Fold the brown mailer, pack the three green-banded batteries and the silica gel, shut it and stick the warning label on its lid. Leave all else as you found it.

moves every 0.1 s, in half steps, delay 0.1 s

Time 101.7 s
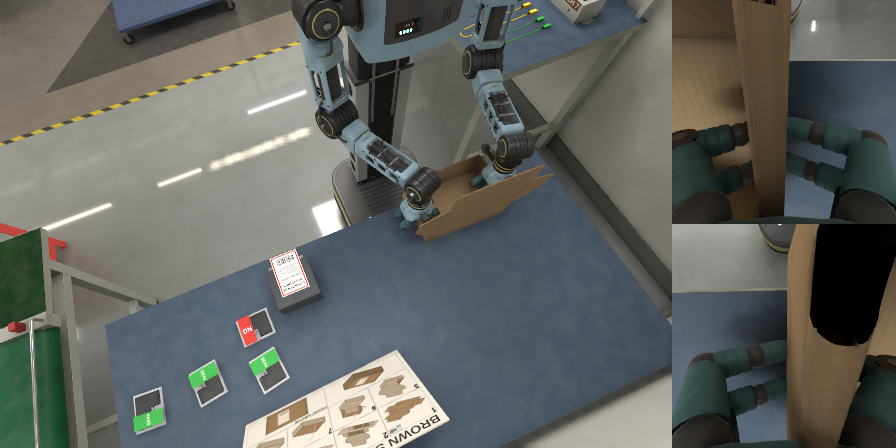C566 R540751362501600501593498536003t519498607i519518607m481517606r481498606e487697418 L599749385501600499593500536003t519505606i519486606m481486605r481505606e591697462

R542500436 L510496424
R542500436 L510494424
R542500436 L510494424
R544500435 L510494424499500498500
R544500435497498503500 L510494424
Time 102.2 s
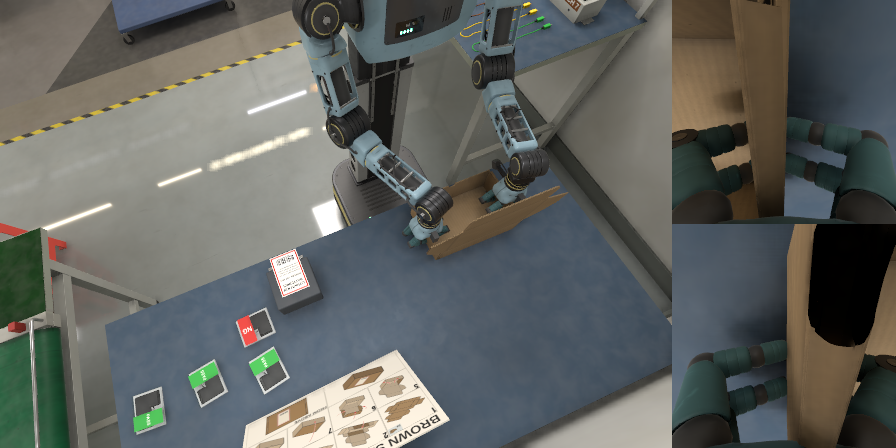C566 R546751348501600501593498536003t519498608i519517607m481517606r481498606e494692407 L604749371501600499593500537003t519505606i519486606m481486605r481505606e594693449

R543500438 L511494425
R540500446498498505500 L508494433
R534500459 L503494446
R526500475 L497494462499500498500
hold
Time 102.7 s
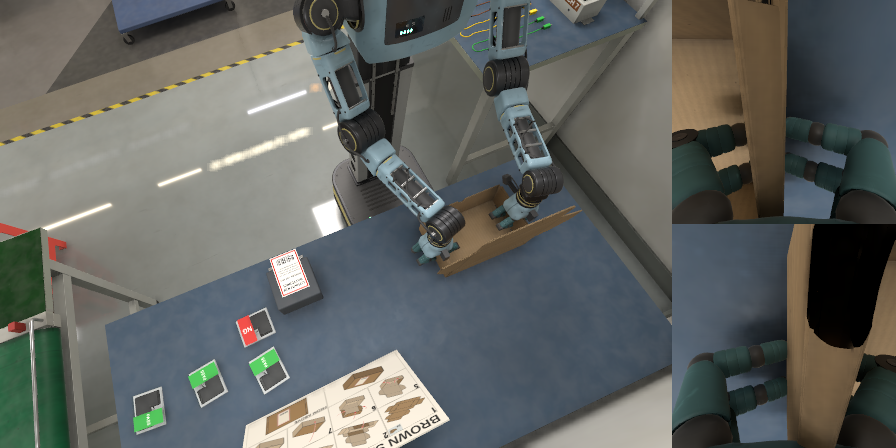C566 R550751336501600501593498537003t519498608i519517607m481517606r481498606e502684396 L609749359501600499593500537003t519505606i519486606m481486605r481505606e598686436

hold
hold
L482496495
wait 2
Rt500506496i500494496m500493496r500509494 L482504495t500492494i500507493m500508493r500486489
Rt500504497i500497498m500496498r500507496 L483510496t500495497i500503496m500504496r500489493
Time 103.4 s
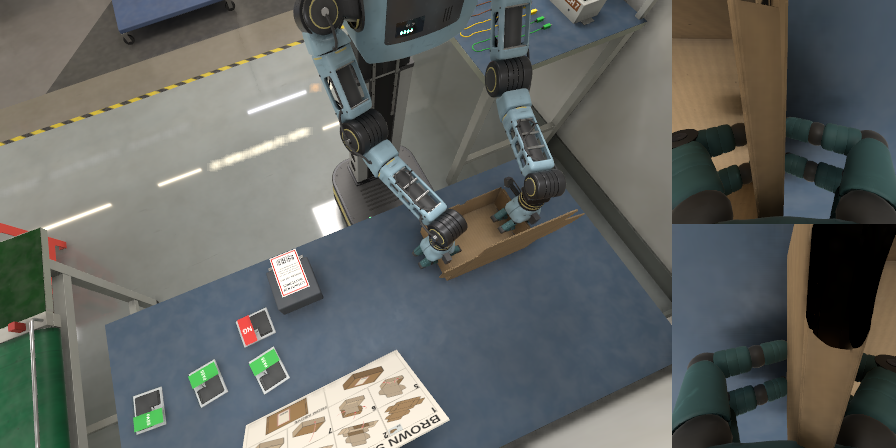C566 R551751334502600501593498537003t519498608i519517607m481517606r481498606e504682394 L609749358501600499593500537003t519505606i519486606m481486605r481505606e598684434

R514508511t500503498i500498499m500498499r500505497 L483518496t500496498i500501498m500501498r500492495
R513514510t500503498i500500499m500499499r500504498 L483522496t500497500i500499500m500500499r500494497
R513520510t500503498i500501500m500500499r500504498 L483528496t500498500i500498500m500499500r500495498
R513524510t500502499i500501500m500501500r500503499 L483530496t500499501i500497501m500498501r500496499
R513526510i500501500 L483530496i500497501m500497502r500496500
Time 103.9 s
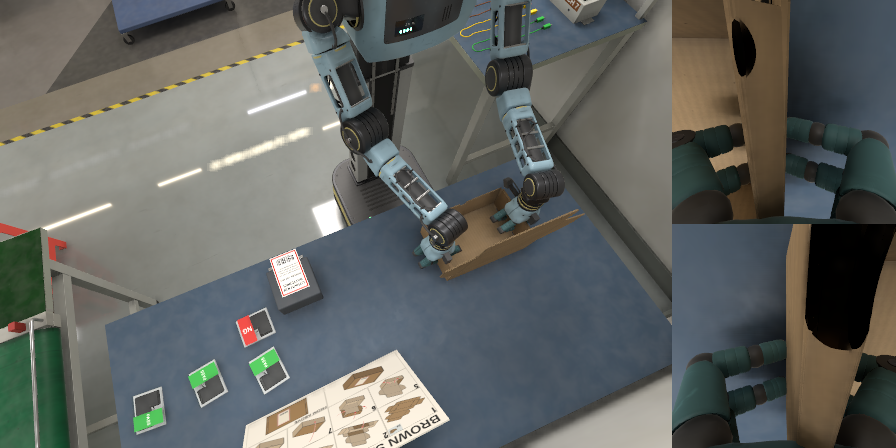C566 R551751334501600500593499537005t519497608i519519607m481518607r481497607e505680393 L609750358501600498593500537005t519506606i519484606m481485605r481505605e599683433

R513526510i500502501m500501501r500502500 L485528496t500499501i500497501r500497501
Rm500501501 Lm500498501
Li500498501
Rt500502500 L485526496m500499501
hold
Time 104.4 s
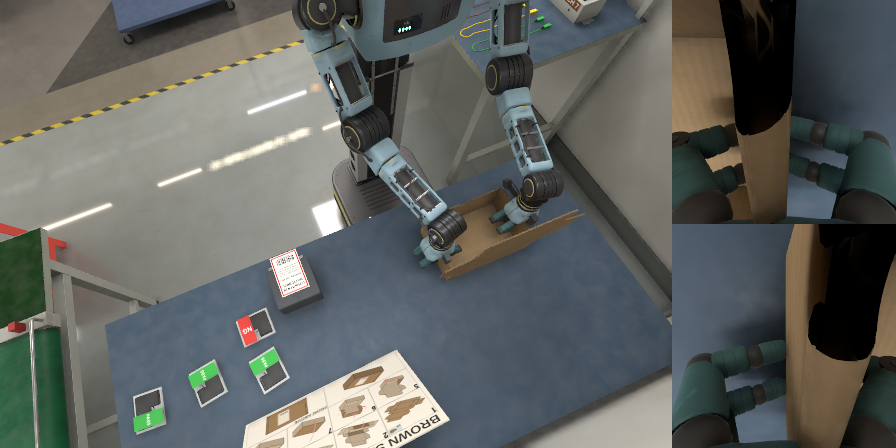C566 R551752335502600501593498537008t519497608i519520608m481520607r481496607e505680392 L609751358500600497593501537010t519507607i519481607m481481607r481507606e599682432

Lr500497501
Rm500501500r500502500 Li500499500
hold
Lt500498500
hold
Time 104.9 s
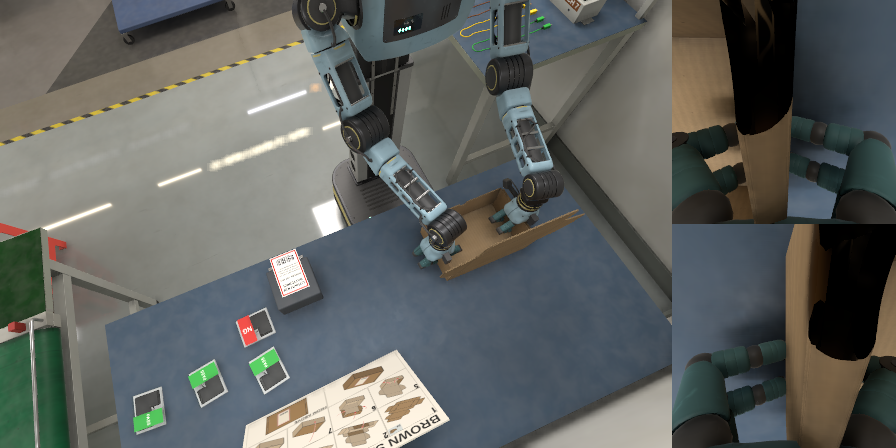C566 R551752335502600501593498537008t519496608i519521608m481521608r481496607e505680392 L609751357500600497593501537012t519507607i519479608m481480607r481507607e599683432

Rt500501500r500502500 Lt500499500r500497500
R513522510r500501500 L486522497r500499500
R513520510t500499500i500501500m500501500r500499500 L486520497t500501500i500499500m500499500r500501500
R510518509t500497500i500503501m500503501r500497500 Lt500503500i500497501m500497501r500503500
R510518509t500495500i500504502m500504502r500495500 Lt500505500i500496502m500496501r500504500
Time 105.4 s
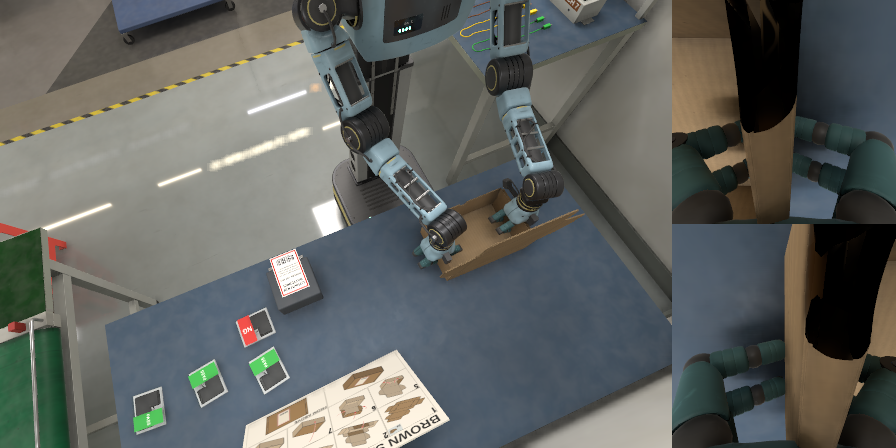C566 R551752335503600501593497537009t519495608i519521608m481521608r481495607e505680392 L609751357499600497593502537014t519509607i519479608m481480608r481509607e599683432

R510520509t500482500i500515510m500516511r500480501 Lt500516501i500493505m500490507r500516501
Rt500480500i500517511m500518512r500477501 Lt500518502i500496503m500489508r500518502
R508522508t500485501i500517510r500485502 L491522500t500512501i500498501m500489507r500514501
R508526508t500495501i500516508m500512507r500495501 L493524499t500503501m500498501r500504501
R505530507i500517507m500513506 Lt500500501m500504496
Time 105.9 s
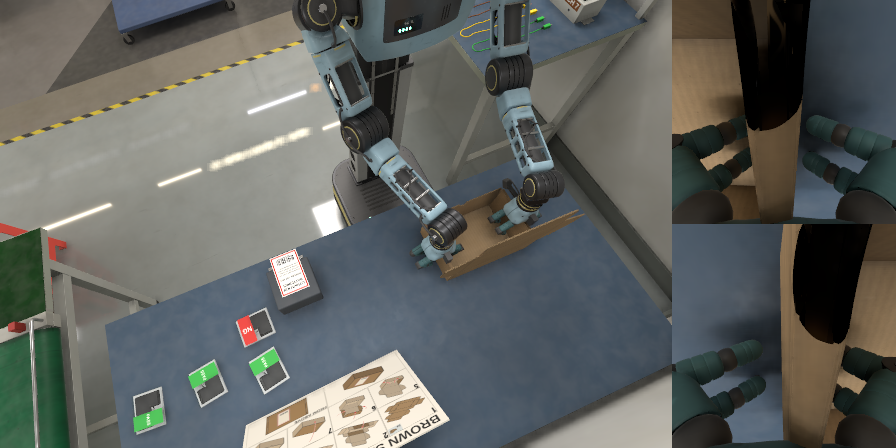C566 R552751335504600501593496537037t519476609i519529615m481530616r481476609e505680393 L608751357498600497593503537036t519525609i519473611m481469615r481525609e599683432

Ri500518507m500514506 L493526499m500505496
Ri500519506m500515505 Lm500504496
Ri500520506m500516506 Lm500503497
R501532506i500520505m500516505 L493524499
R501528506 L493518499
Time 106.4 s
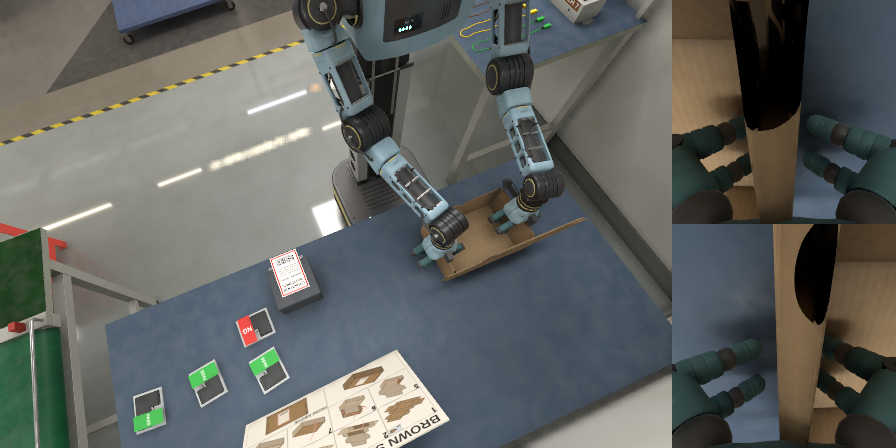C566 R553750335504600501593496537041t519475609i519533617m481533618r481475609e505680392 L608751357498600497593503537036t519525610i519473611m481474611r481525609e599682432

R501516506i500518504m500515504 L493504499m500501499
R501498506i500517504m500515504 L493488499
R502472504 L493460499m500501499
R500444504i500512502m500510502 L493432499
R500414504i500506500m500505500 L497406503
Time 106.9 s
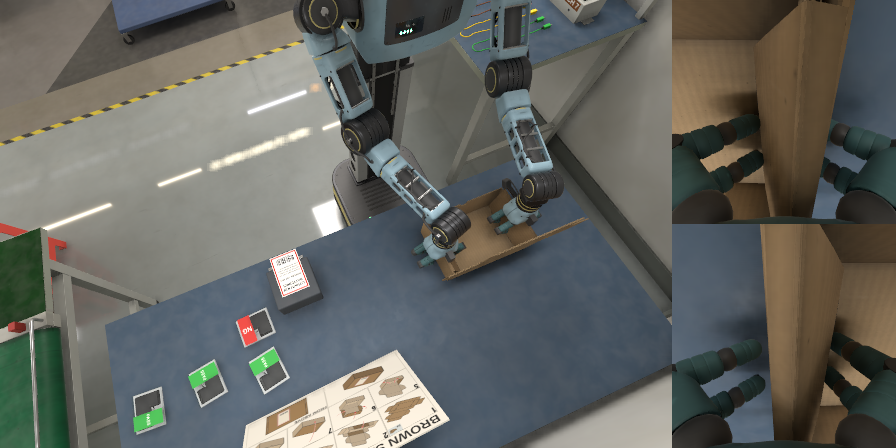C566 R553749335502600501593498537055t519475609i519546623m481546623r481475609e505681393 L607749357499600499593501537036t519525610i519473611m481475610r481525609e598684433

R497394508i500493496m500500498 L497394508
R497396508i500489495m500497497 L498396510e495494493
R497410503i500489495m500495497e505494496 L498410505
R498438501i500492495m500489494 L499438503
R500464500t500502500i500494500m500490497r500503500
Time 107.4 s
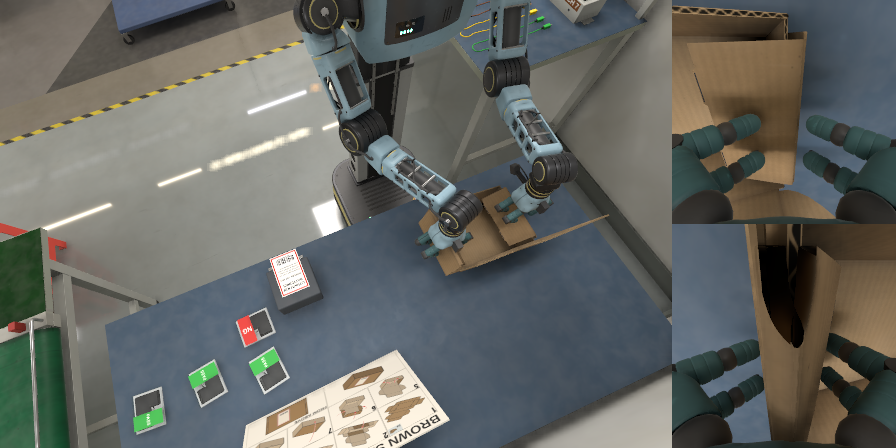C566 R553731335499600500593501537048t519475609i519539620m481541621r481475609e503682394 L607730357501600498593499537035t519525610i519474611m481475609r481525609e597684434

Rt500509496i500482497m500480497r500513494 L499486503
Rt500515491i500471491m500472493r500520487
Rt500514490i500471487m500472490r500519486 Li500501499
Rt500508494i500485492m500485493r500511494
Rt500504498i500494493m500494492r500505500
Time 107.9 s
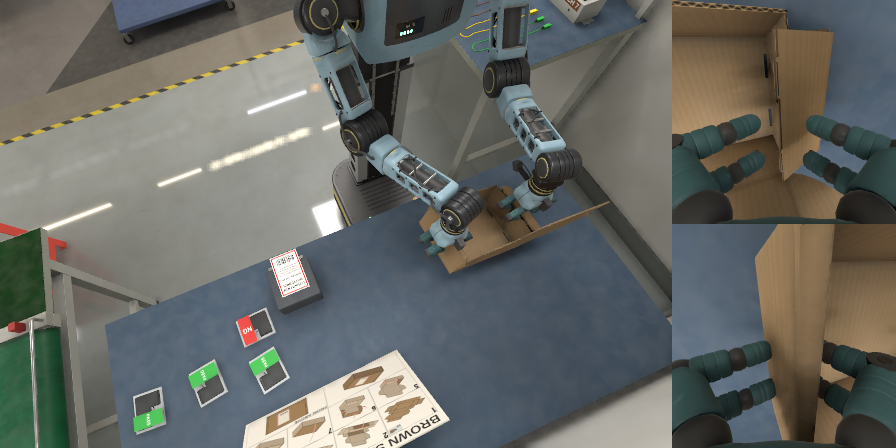C566 R553728335499600500593501537019t519484606i519519616m481521617r481486604e504682394 L607727357501600499593499537035t519525610i519474610m481475609r481525609e597684433

Rt500501500i500499495m500499495r500501503
Rt500499500i500502496m500501496r500498504
Rt500498501i500502498m500502498r500497504 L497498503
Rt500498501i500503499m500504499r500497502
Ri500503500m500505500r500497501 Lm500500501
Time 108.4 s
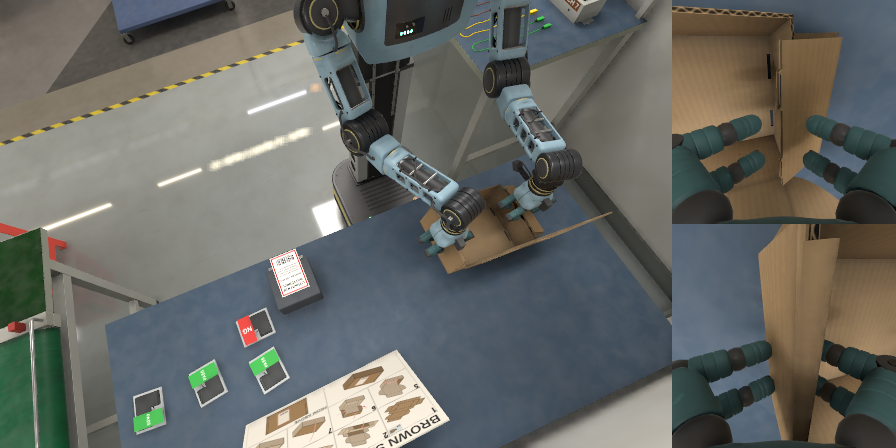C566 R553728335499600500593501537025t519483607i519524614m481525614r481484608e504682394 L607727357501600499593499537034t519525610i519475610m481475609r481525609e597684433

Rt500499501i500503501m500504501
Rt500501500i500501499m500500499r500500501
Rt500501500m500499499r500501500
hold
R499504503i500500499m500500499 L507492506495500509500t500510508i500490508m500490508r500510509
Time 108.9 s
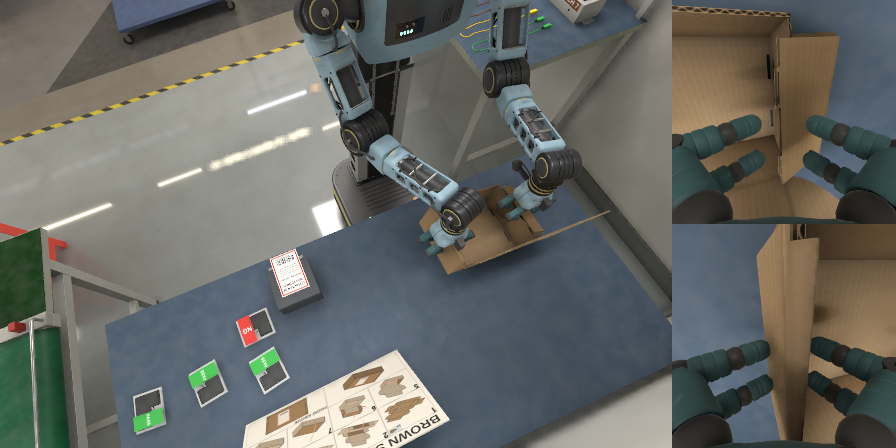C566 R553728335499600500593501537029t519482608i519528613m481528614r481483609e504682394 L607727357501600499593499537034t519525610i519475610m481475610r481525609e597684433

R499514503t500500501 L523476512486500523500r500510509
R499526503 L542468521476500541500r500508506
R499536503 L560470528470500557500t500503501
R501542502r500499500 L573478532467500569500i500499501
R501546502 L578486534467500575500
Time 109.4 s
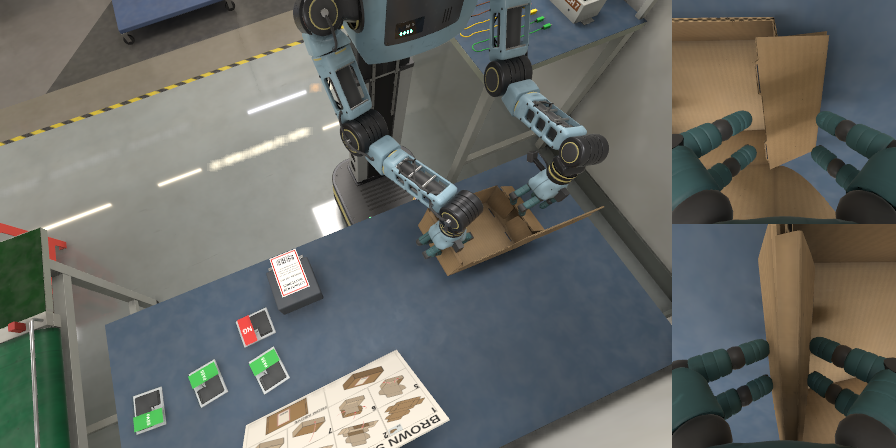C566 R553731335499600500593500537030t519482609i519528613m481529613r481483609e504682394 L611723359484598490591518536053t519535618i519465617m481466617r481534617e600686437

R499544503t500500499 L577490532467500575500
R499540503 L570494531471500569500
R497534503 L554494524476500554500
R499526503 L533494516
R497520503m500500501
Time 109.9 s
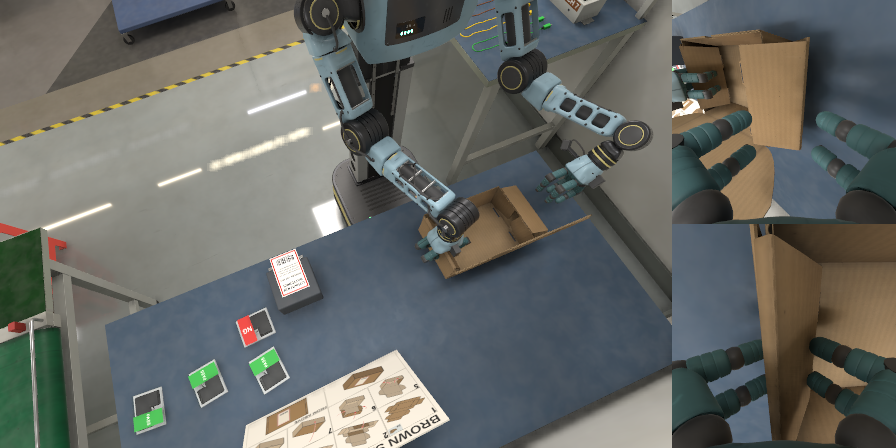C566 R553739335499600500593501537031t519481609i519528613m481529613r481481609e504682394 L624721364442577473572564528054t519535617i519465618m481465618r481534617e609686440

R498514501
R496510502
L498500501500500500500
hold
hold
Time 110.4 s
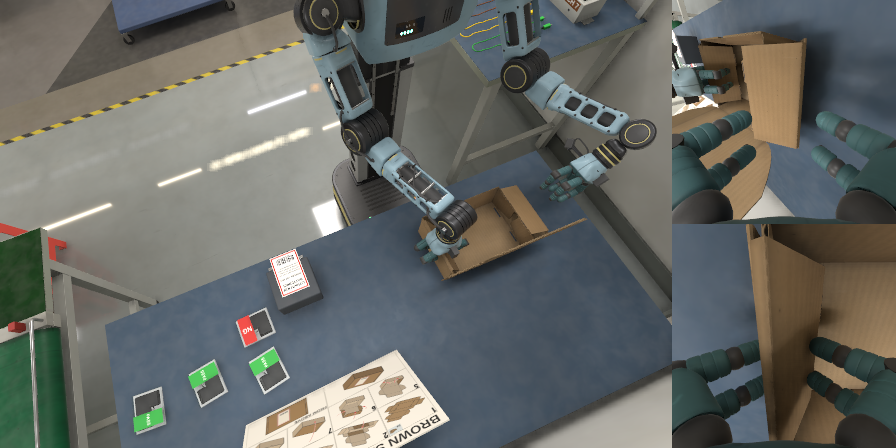C566 R553742335499600500593500537031t519481609i519528613m481529614r481481609e504682394 L626721365437571470567570525054t519535617i519465618m481465618r481534617e611686440

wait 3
R497496503
R498496505 L496496502
R498496505m500500499
hold
hold
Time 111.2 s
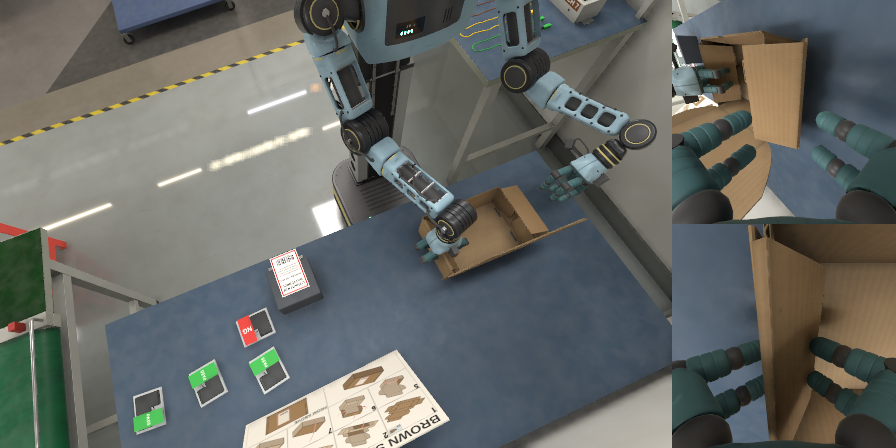C566 R553742336499600500593501537031t519481609i519528613m481529614r481481609e504682395 L626721365437571470567570525054t519535617i519465618m481465618r481534617e611686440

hold
R498498505 L483502496509500485500
R498498510 L466504493515502469500
R500498509t500498500i500503503m500503503r500498500 L451506487523502453500e462506493
R501500508t500496500i500507505m500507505r500496500 L443510485524502446500e458504490
R502500506t500491504i500511511m500511511r500491503 L450516485527502442500e462502488
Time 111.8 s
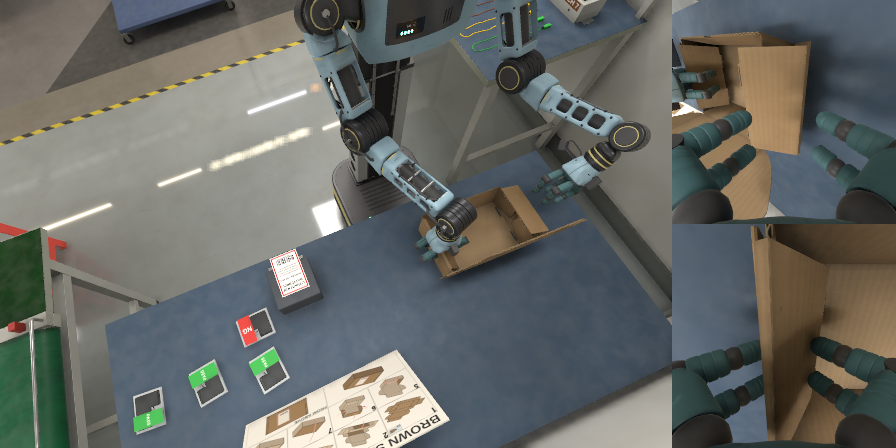C566 R553742337499600500593501537034t519480609i519530614m481531615r481480609e504683395 L622722364449583477577556530054t519535617i519465618m481465618r481534617e608686440

R504502505t500487507i500514515m500511514r500486507 L457526486525500443500e471500489
R504502505t500490506i500512514r500489506 L472534490521500449500e478498490
Rt500495503i500509510r500494504 L480538494518500455500e484498494
R502500504i500501503m500501503r500499501 L490538498511500469500
Ri500495495 L494536501
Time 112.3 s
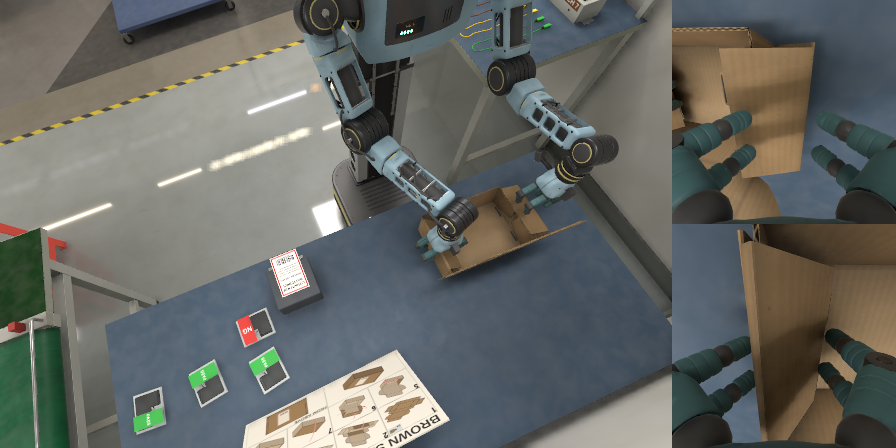C566 R554742337499600500593501537063t519468616i519547632m481543629r481468616e504683396 L616728362480598491591522536054t519535617i519465618m481465618r481534617e602687439

Ri500491488 L498534501503500492500
Ri500489486 L499530503
Ri500491488 L499526503
Ri500495494
hold
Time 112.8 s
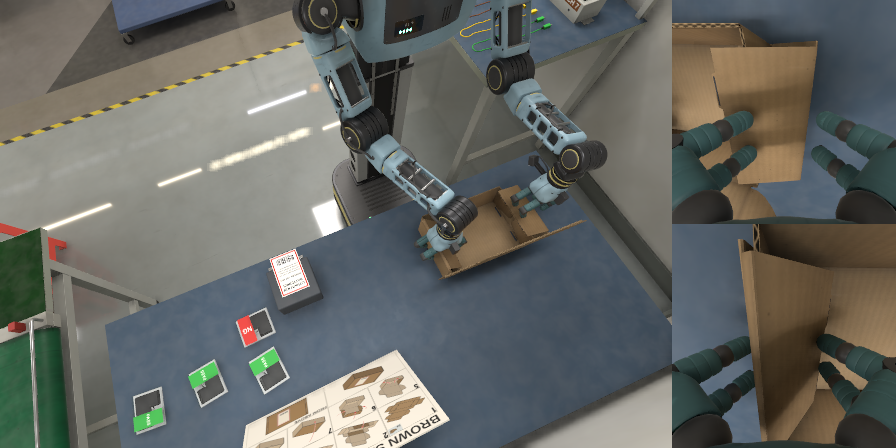C566 R554742338499600500593500537051t519468616i519535618m481544630r481468616e505682396 L615731361484598492592518536052t519535617i519467616m481467617r481534617e602686438

Li500497502m500498501
Lm500497501
hold
Rm500498500 Li500496503m500496502
Li500495503
Rm500498499
Li500495503m500496502
R503500497 Lm500495502
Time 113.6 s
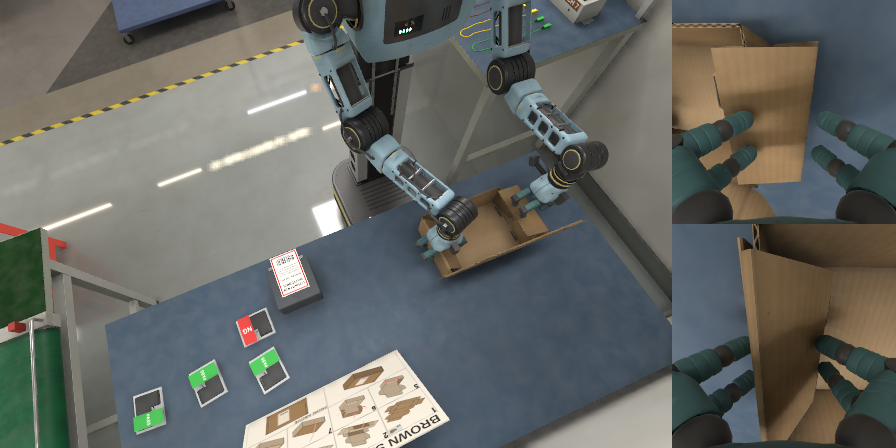C566 R554742338499600500593500537050t519468616i519534617m481543629r481468616e505682395 L615732361483598492591519536052t519535617i519467616m481466617r481534617e602686438

L502524504i500494503
Rm500499500 Li500494503m500495502
R504502498 Li500494504
Lm500495502
Lm500495502
Rm500500501 Lm500496502
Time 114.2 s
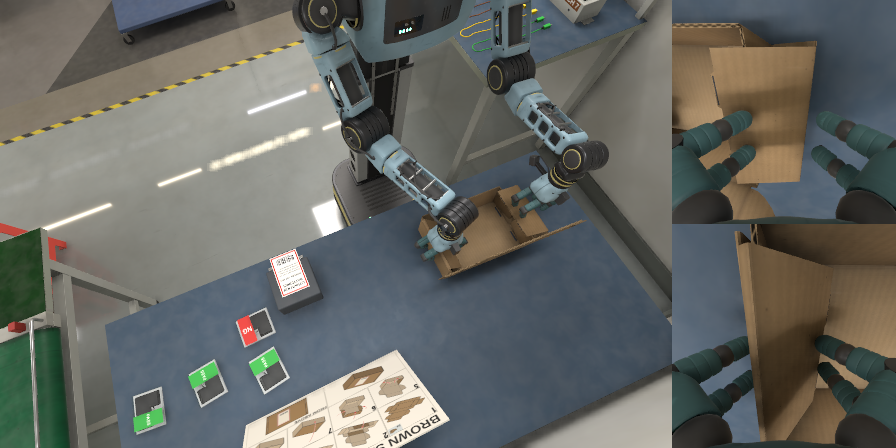C566 R554742337499600500593500537049t519468616i519534617m481543629r481468616e505682395 L615731361482598492591519536053t519535617i519465617m481465618r481534617e602686438

Li500495503
hold
Li500497502m500498501
hold
Rt500504497i500495496m500497496r500504497 L502524504m500499500
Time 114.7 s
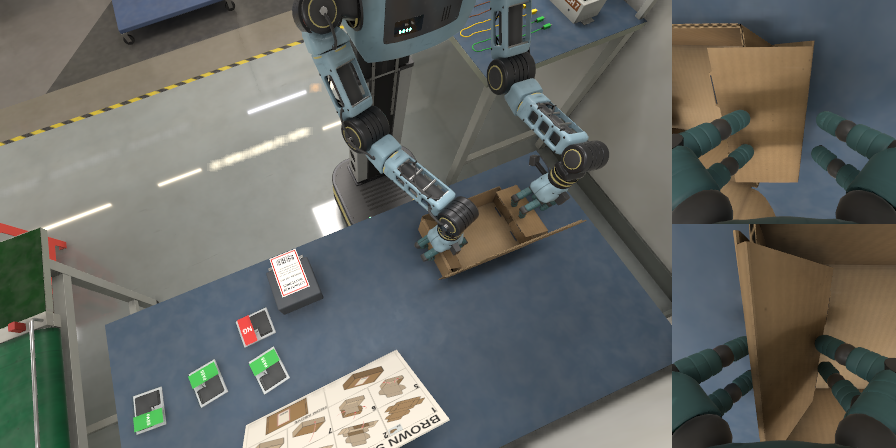C566 R554742337499600500593500537049t519468616i519534617m481543630r481468616e505682395 L615731361482598492591520536055t519535617i519463619m481463619r481534617e602686438

R499498503500502500500t500502498i500497497m500486484r500502498 L501520502i500498502
R499496507500504500500t500503499i500494499m500491500r500506499 L499512503m500500499
R497496508r500504500 L494512501i500499501
R500494504t500505498i500494498m500498503r500506497 L486512497m500501499
R502494504 L481512495i500499501
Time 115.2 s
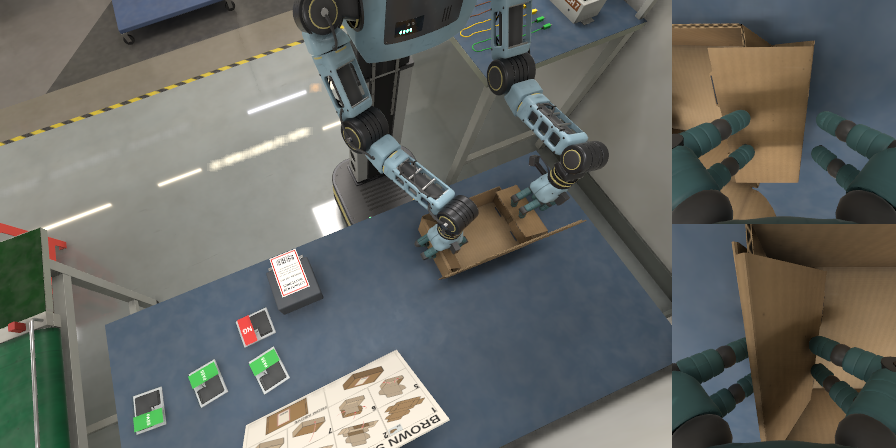C566 R554742338500600500593500536041t519471614i519528615m481535626r481473614e505683396 L615731361482598493591519536055t519535617i519463618m481464618r481534617e602686438

Rt500503498m500498498 L475514493i500499501m500501499
Ri500497498m500496498r500504498 L473514492
Rt500502498i500496497m500495496r500505497 L473514492
Rt500503498i500496497m500494496r500506497 L475514493i500499501
Ri500496497m500494495r500506496 L477514493
